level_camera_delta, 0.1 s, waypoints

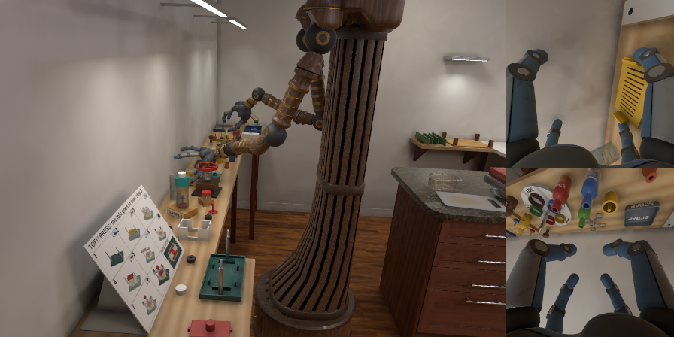R -121 488 2299, -60 71 37, -77 -37 -53, 73, tips 0 -47 179, 46 0 179, 0 46 179, -46 0 179. L -350 664 1931, -92 39 4, 31 65 69, 195, tips 0 111 177, 108 0 179, 0 -108 179, -113 -1 178. Base. Camera 1659, 1 33 95, 100 -4 0

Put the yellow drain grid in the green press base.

R499501500500500500501t500500500i500500500m500500500r500500500 L500500500500500500493t500497500i488500504m500512504r514501504 B500500500
